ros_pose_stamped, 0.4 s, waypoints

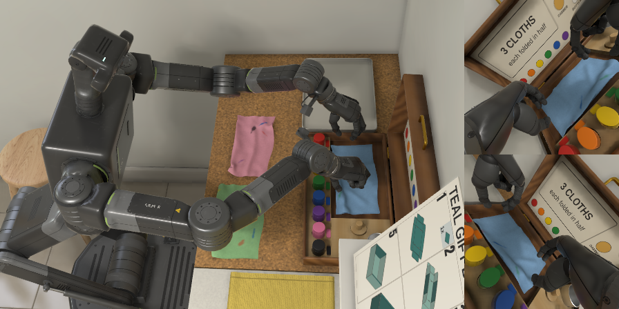R 711 -13 92, 7 0 -100, 91 41 7, 36, tips 15 21 125, 23 72 126, 6 72 126, -10 41 66, -22 39 59. L 710 171 92, 7 0 -100, -97 24 -6, 25, tips 15 -27 124, 24 -66 126, 6 -66 125, -10 -41 66, -21 -39 59. Base. Camera 602 -1018 1433, -12 63 -77, 99 9 -8
right_pose: {position: {x: 0.7114, y: -0.0130, z: 0.0922}, orientation: {x: 0.543, y: 0.839, z: 0.020, w: 0.030}}
right_gripper: {position: 0.0363}
right_thumb: {thumb_x: 0.0151, thumb_y: 0.0211, thumb_z: 0.1246}
right_index: {index_x: 0.0235, index_y: 0.0724, index_z: 0.1255}
right_middle: {middle_x: 0.0059, middle_y: 0.0723, middle_z: 0.1256}
right_ring: {ring_x: -0.0095, ring_y: 0.0407, ring_z: 0.0662}
right_little: {little_x: -0.0215, little_y: 0.0395, little_z: 0.0591}
left_pose: {position: {x: 0.7103, y: 0.1706, z: 0.0924}, orientation: {x: -0.616, y: 0.787, z: -0.019, w: 0.028}}
left_gripper: {position: 0.0246}
left_thumb: {thumb_x: 0.0152, thumb_y: -0.0268, thumb_z: 0.1242}
left_index: {index_x: 0.0236, index_y: -0.0664, index_z: 0.1258}
left_middle: {middle_x: 0.0063, middle_y: -0.0664, middle_z: 0.1249}
left_ring: {ring_x: -0.0103, ring_y: -0.0406, ring_z: 0.0659}
left_little: {little_x: -0.0211, little_y: -0.0388, little_z: 0.0594}
base: {forward: 0.0000, left: 0.0000, turn_left: 0.000}

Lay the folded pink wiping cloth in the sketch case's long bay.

right_pose: {position: {x: 0.5637, y: 0.0373, z: 0.1010}, orientation: {x: 0.543, y: 0.839, z: 0.020, w: 0.030}}
right_gripper: {position: 0.0315}
right_thumb: {thumb_x: 0.0151, thumb_y: 0.0227, thumb_z: 0.1245}
right_index: {index_x: 0.0235, index_y: 0.0702, index_z: 0.1255}
right_middle: {middle_x: 0.0059, middle_y: 0.0701, middle_z: 0.1256}
right_ring: {ring_x: -0.0095, ring_y: 0.0397, ring_z: 0.0662}
right_little: {little_x: -0.0206, little_y: 0.0396, little_z: 0.0589}
left_pose: {position: {x: 0.5640, y: 0.2221, z: 0.1007}, orientation: {x: -0.612, y: 0.790, z: -0.021, w: 0.030}}
left_gripper: {position: 0.0323}
left_thumb: {thumb_x: 0.0152, thumb_y: -0.0228, thumb_z: 0.1242}
left_index: {index_x: 0.0236, index_y: -0.0704, index_z: 0.1248}
left_middle: {middle_x: 0.0063, middle_y: -0.0704, middle_z: 0.1249}
left_ring: {ring_x: -0.0103, ring_y: -0.0406, ring_z: 0.0660}
left_little: {little_x: -0.0213, little_y: -0.0388, little_z: 0.0585}
